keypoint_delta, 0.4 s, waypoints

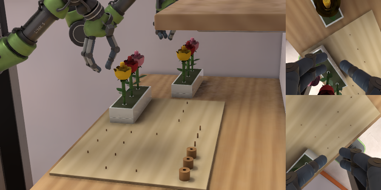R -130 294 1155, 0 100 0, -83 0 -56, 21, tips 0 -20 145, 12 18 147, -12 18 146. L 79 278 1513, 0 100 -1, 62 0 -79, 21, tips 0 20 145, 12 -19 147, -12 -18 147. Base. Camera 546, -1 32 95, 100 4 0

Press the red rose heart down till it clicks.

R500500499503500504496500498t500500500i500500500m500500500 L512498508498500505503499497t500500500i500500500m500500500 B500500500
